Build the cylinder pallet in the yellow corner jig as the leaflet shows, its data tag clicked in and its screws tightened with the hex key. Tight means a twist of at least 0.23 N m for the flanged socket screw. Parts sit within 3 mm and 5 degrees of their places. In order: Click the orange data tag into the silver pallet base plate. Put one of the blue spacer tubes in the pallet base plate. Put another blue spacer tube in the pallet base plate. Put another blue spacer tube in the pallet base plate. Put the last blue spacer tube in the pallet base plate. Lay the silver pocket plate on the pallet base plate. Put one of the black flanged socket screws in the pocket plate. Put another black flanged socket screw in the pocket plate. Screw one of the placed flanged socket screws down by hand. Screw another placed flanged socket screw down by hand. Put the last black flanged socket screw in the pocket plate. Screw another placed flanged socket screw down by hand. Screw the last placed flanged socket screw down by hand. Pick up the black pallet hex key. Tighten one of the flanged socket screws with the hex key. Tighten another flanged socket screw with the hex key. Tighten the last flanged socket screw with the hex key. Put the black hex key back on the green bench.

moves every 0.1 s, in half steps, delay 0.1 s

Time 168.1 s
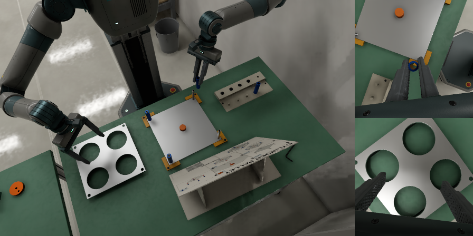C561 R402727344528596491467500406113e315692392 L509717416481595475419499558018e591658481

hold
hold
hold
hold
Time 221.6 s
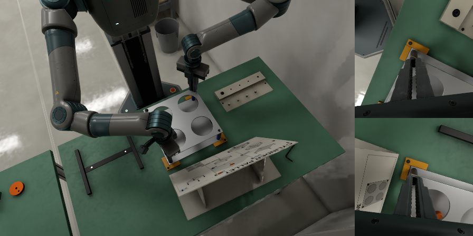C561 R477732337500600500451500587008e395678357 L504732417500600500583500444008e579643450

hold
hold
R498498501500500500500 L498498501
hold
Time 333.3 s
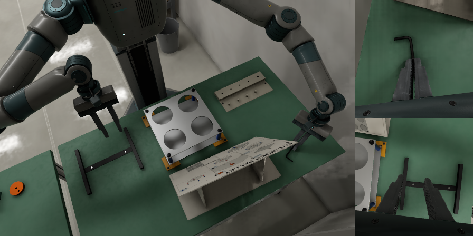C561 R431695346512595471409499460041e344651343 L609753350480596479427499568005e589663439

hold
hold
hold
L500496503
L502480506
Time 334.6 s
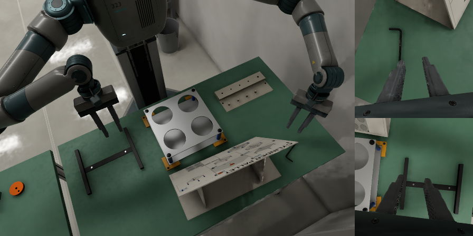C561 R431695346512595471409499460041e344651343 L606734363486597478415500553035e601650460

L462446574503418498500
L463444573500416497500e513464568
L463444573498414497500e510466561
L463446570493412498500e506484556
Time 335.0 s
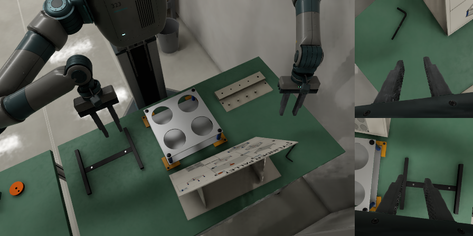C561 R431695346512595471409499460041e344651343 L599723377502597475400502500040e605643476

L467452567490408497500e503516549
L472454558488410497500e500538536
L479462547485420497500e499536524
L486472534488438497500
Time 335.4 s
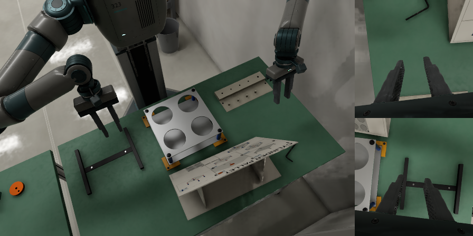C561 R431694346512595471409499460041e344652343 L593714388518595474415502448040e606643486

L492484519492464499500
hold
hold
hold
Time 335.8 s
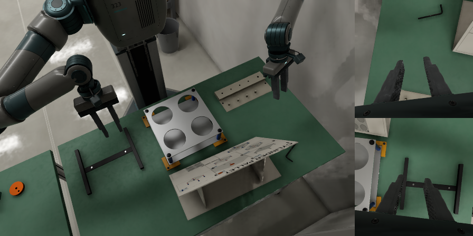C561 R431695346512595471409499460041e344652343 L592712391524593474428500431040e605646489

hold
hold
hold
hold
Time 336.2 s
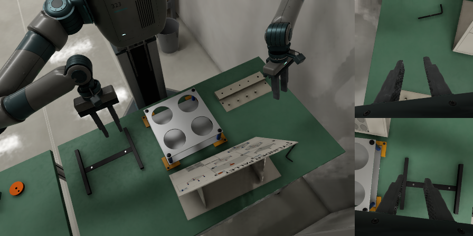C561 R431695346512595471409499460041e344652343 L592712392524594474428500431040e605646489

hold
hold
hold
hold
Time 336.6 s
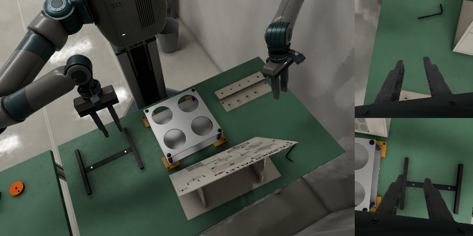C561 R431695346512595471409499460041e344652343 L592712391524594474428500431040e605646488

done
